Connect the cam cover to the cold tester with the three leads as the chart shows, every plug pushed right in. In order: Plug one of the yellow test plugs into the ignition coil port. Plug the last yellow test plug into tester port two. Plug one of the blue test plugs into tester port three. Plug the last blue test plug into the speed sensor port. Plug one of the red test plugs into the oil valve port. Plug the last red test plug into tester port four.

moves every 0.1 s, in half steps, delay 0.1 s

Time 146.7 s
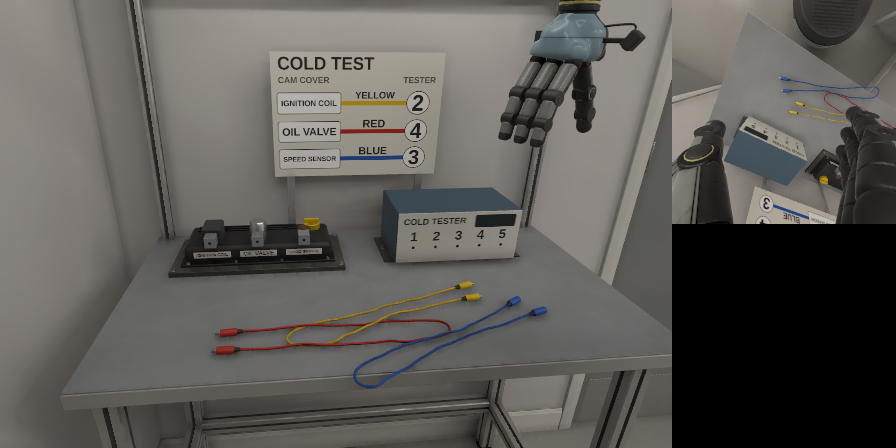C523 R595537442500600500416500446152t500408676i530590678m500590678r470590678e594390356

hold
Ri500503499r500503499
Ri500513494r500513494
Ri500521490r500521490
Ri500528482r500528482
Ri500521485r500521485
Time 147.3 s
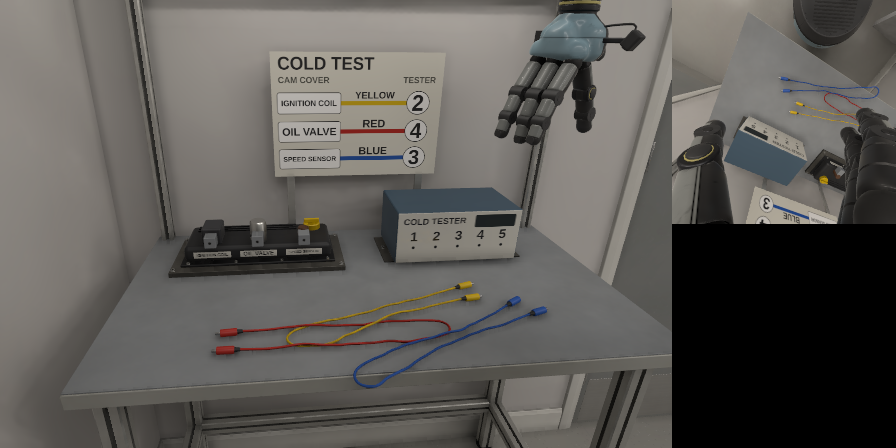C523 R595537442500600500416500446152t500408676i530611668m500590678r470611668e594390356

Ri500512490r500512490
hold
Ri500508494r500508494
Ri500507494r500507494
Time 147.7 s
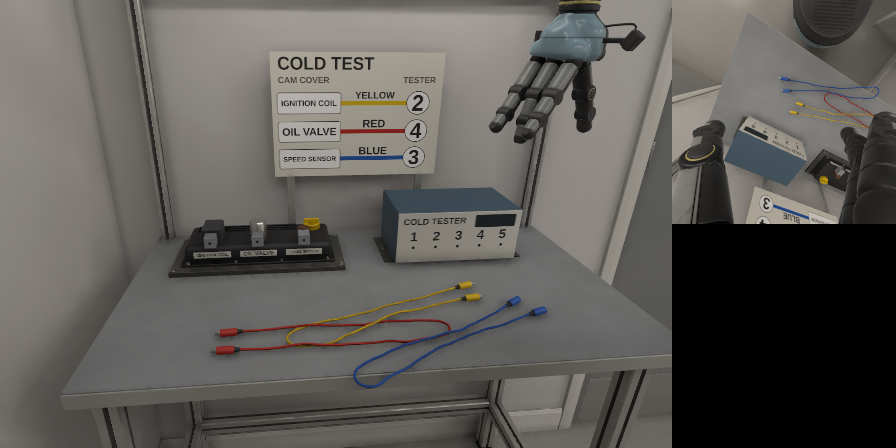C523 R595537442500600500416500446152t500407676i530621661m500590678r470621661e594390356

R500502500i500505496r500505496
R500510500i500503497r500503497e500512500
R500522500e500524500
R500534500e500536498
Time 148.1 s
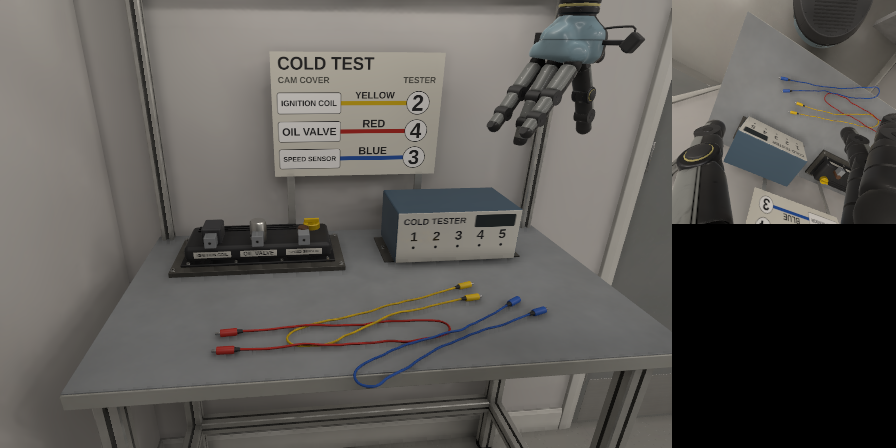C523 R595539442500600500416500446152t500407676i530622659m500590678r470622659e594392356

R500544500i500504497r500504497e500542500
R500554500e499548504
R500556500i500503497r500503497e499548506
R500548500i500501499r500501499e500546502
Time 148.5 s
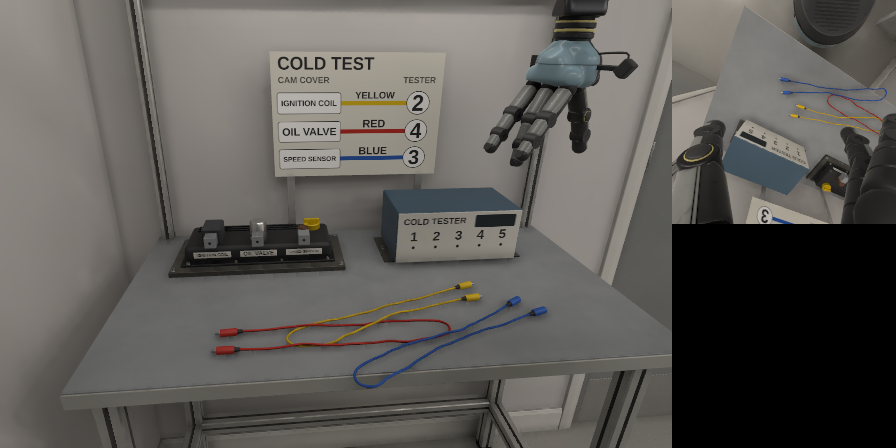C523 R595550442500600500416500446152t500407676i530625657m500590678r470625657e594402357

R500542500e500544498
R500542498e500544498
R500544500e500544500
R500546500e500544500
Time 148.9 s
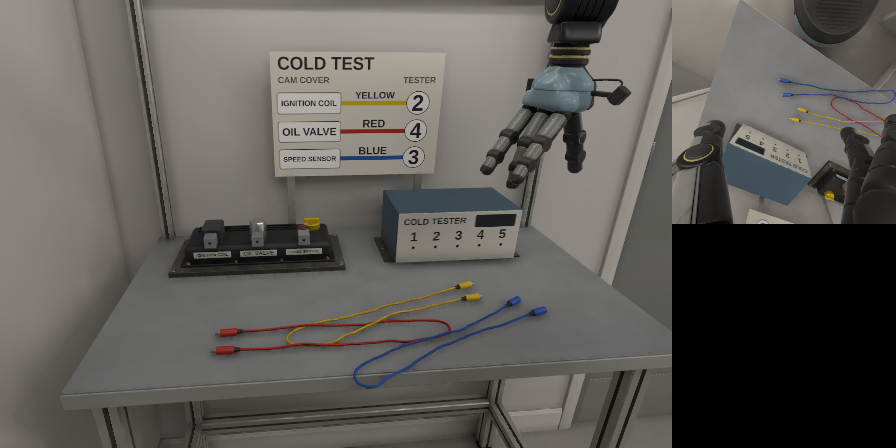C523 R595559442500600500416500446152t500407676i530625657m500590678r470625657e594411357

R500542500e500544500
R500542500e500544500
R500544500e500544500
R500546500e500544500
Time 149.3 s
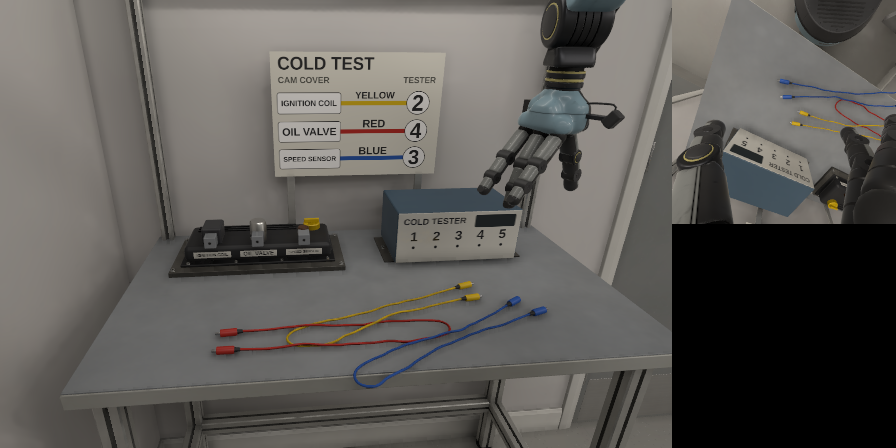C523 R595568442500600500416500446152t500407676i530625657m500590678r470625657e594420357

R500544500e500544500
R500540500e500542498
R500542500e500542498
R500544500e500544500
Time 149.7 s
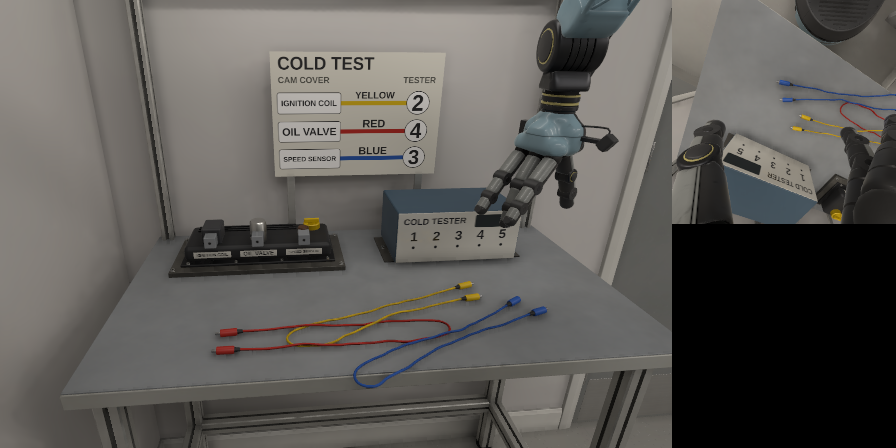C523 R595577442500600500416500446152t500407676i530625657m500590678r470625657e594429357

R500542500e500544498
R500540500e501544496
R500536498e501542494
R500528498e499532494
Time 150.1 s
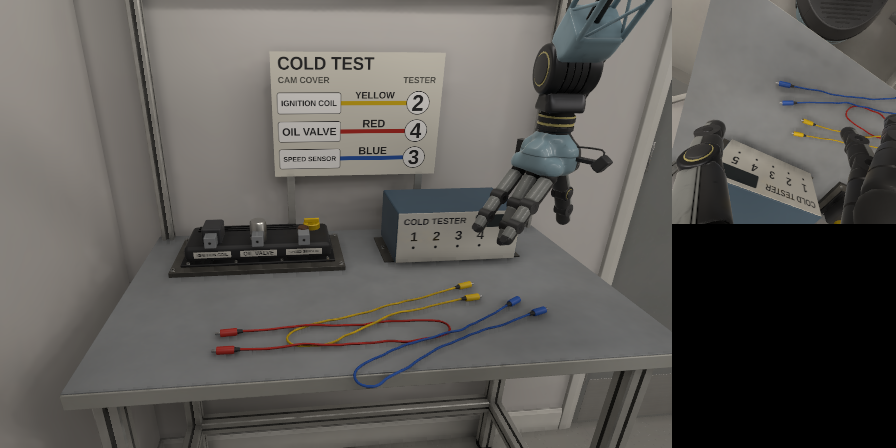C523 R595585442500600500416500446152t500407676i530625657m500590678r470625657e594438356

R500514500e498518498
hold
hold
hold
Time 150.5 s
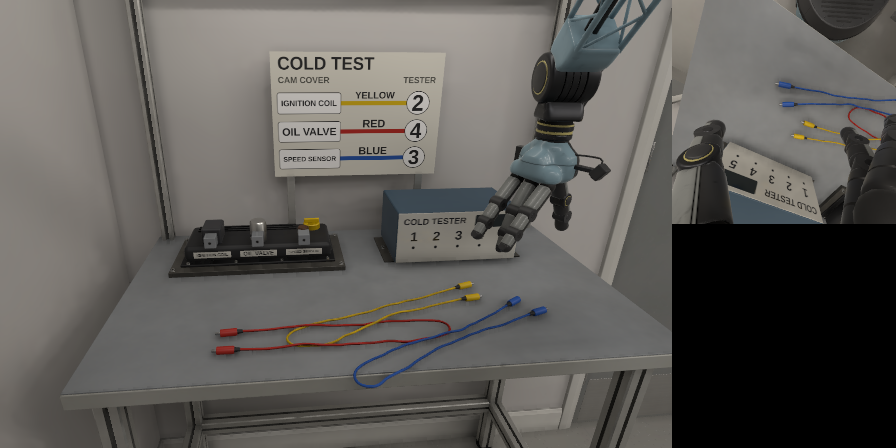C523 R595587442500600500416500446152t500407676i530625657m500590678r470625657e594440356

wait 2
R498496500t500503500m500497500
R498490500t500507500m500493500
R496478501500506500500t500510500m500490500
R493472505500510500500t500511500m500490500
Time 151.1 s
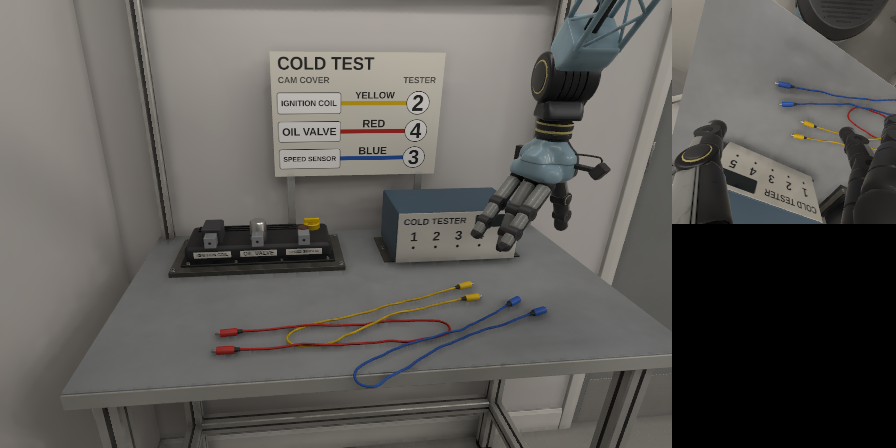C523 R595585442500600500416500446149t500412676i530625657m500585679r470625657e594439355

R482478511500516500500t500510499m500490499
R471490515500520500500t500508499m500490499
R467502517500522500500t500507499m500489499
R469510517500524500500t500506500m500489500
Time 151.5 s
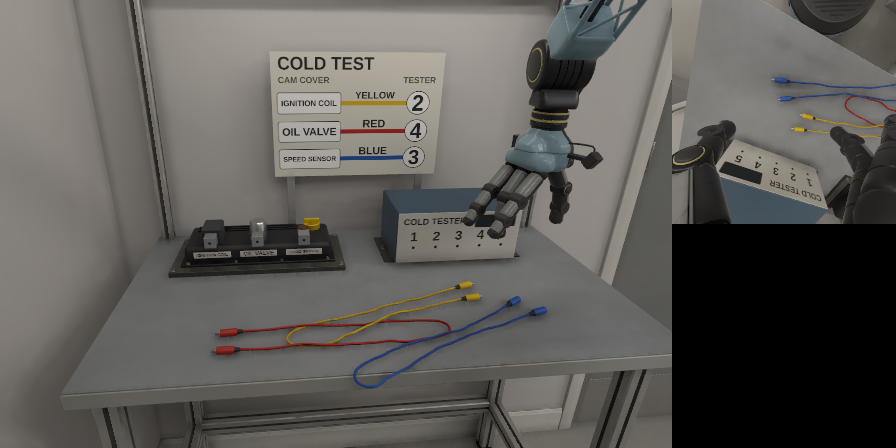C523 R590582444500600500410500457125t500424676i530625657m500572678r470625657e590439355

R473516516500524502500t500507500m500489500
R475518516500524502500t500507500m500489500
R475518514502524500500t500508500m500488500
R476520512502524500500t500509500m500488500
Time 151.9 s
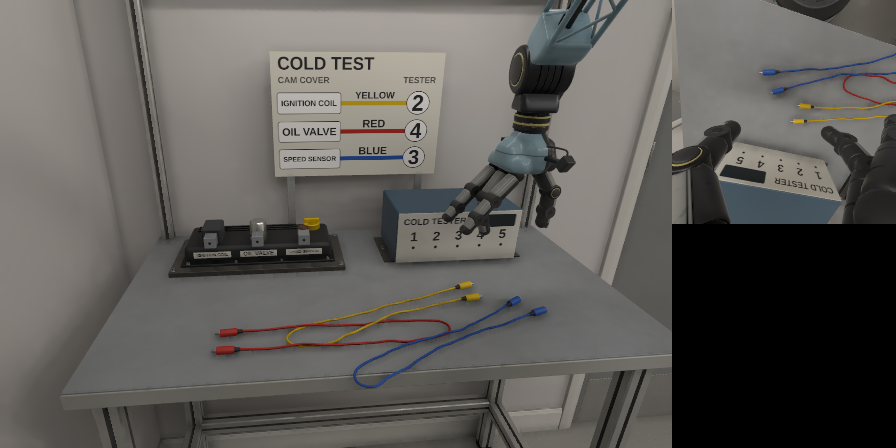C523 R584585448499600500403499475102t500432676i530625657m500557678r470625657e586442358

R478520512500524500500t500509500m500488499
R480520513500524500500t500509500m500488493
R480520511502526500500t500509500m500488488
R478522508502524500500t500509500m500489484
